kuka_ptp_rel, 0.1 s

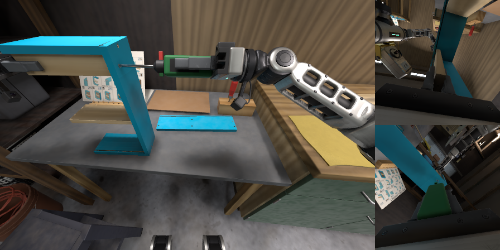R joints 66 44 -55 111 133 -35 -20, 424 13 358, 5 100 -1, -87 4 48, 42. L joints 84 71 -76 62 -4 101 96, 438 353 357, -4 -100 0, 100 -4 0, 16. Torso joints 384. Base. Head 0 44. Camera 122 0 461, 72 0 -70, 0 -100 0

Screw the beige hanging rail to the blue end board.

R: PTP_REL {A1 0.11, A2 -0.13, A3 -0.08, A4 -0.09, A5 -0.09, A6 0.04, A7 0.09}
R: GRIP(31.5)
L: GRIP(0.0)
